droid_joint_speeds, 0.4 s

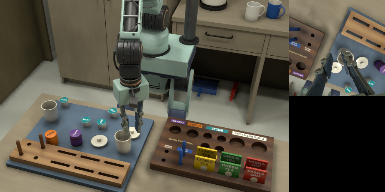R joints 2 28 14 96 -7 56 -26, 536 73 149, 1 1 -100, 63 -77 0, 26. Torso joints 338. Base. Camera 1372 365 965, -76 -23 -61, -29 96 0

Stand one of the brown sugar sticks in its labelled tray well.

[0.38, 0.10, -0.07, -0.20, 0.03, 0.10, -0.48, 0.81, 0.000, 0.000, 0.000, 0.000]
